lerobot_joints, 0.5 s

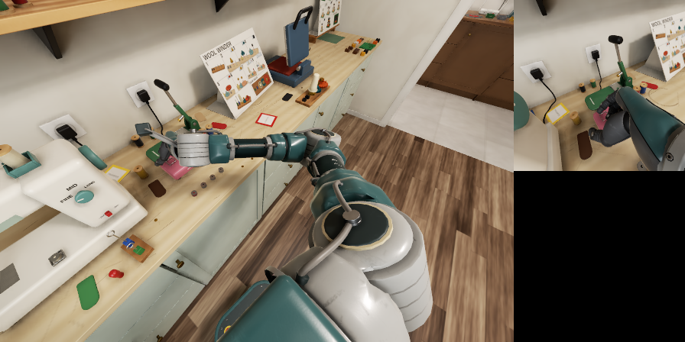R joints 51 48 -59 120 20 -69 117, 589 -75 152, 42 57 -70, 82 -57 3, 19, tips 15 23 125, 15 71 125, 6 43 74, -10 40 66, -21 39 59. Torso joints 680. Base. Camera 109 -54 573, 45 -40 -80, -66 -75 0
{"j1.pos": 51.1, "j2.pos": 47.7, "j3.pos": -59.2, "j4.pos": 120.2, "j5.pos": 20.5, "j6.pos": -69.4, "j7.pos": 116.8, "grip.pos": 20, "thumb_x.pos": 15.4, "thumb_y.pos": 23.1, "thumb_z.pos": 124.8, "index_x.pos": 15.1, "index_y.pos": 71.0, "index_z.pos": 125.4, "middle_x.pos": 5.9, "middle_y.pos": 43.3, "middle_z.pos": 74.1, "ring_x.pos": -9.9, "ring_y.pos": 40.1, "ring_z.pos": 66.0, "little_x.pos": -21.3, "little_y.pos": 38.7, "little_z.pos": 59.3, "t1.pos": 680.3, "forward.pos": 0.0, "left.pos": 0.0, "turn_left.pos": 0.0}

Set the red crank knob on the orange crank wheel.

{"j1.pos": 51.1, "j2.pos": 47.7, "j3.pos": -59.2, "j4.pos": 120.2, "j5.pos": 20.4, "j6.pos": -69.5, "j7.pos": 116.8, "grip.pos": 20, "thumb_x.pos": 15.4, "thumb_y.pos": 23.1, "thumb_z.pos": 124.8, "index_x.pos": 15.0, "index_y.pos": 70.7, "index_z.pos": 124.5, "middle_x.pos": 5.8, "middle_y.pos": 43.5, "middle_z.pos": 74.4, "ring_x.pos": -9.9, "ring_y.pos": 40.2, "ring_z.pos": 66.2, "little_x.pos": -21.0, "little_y.pos": 38.8, "little_z.pos": 59.3, "t1.pos": 680.3, "forward.pos": -11.5, "left.pos": 19.2, "turn_left.pos": 1.3}
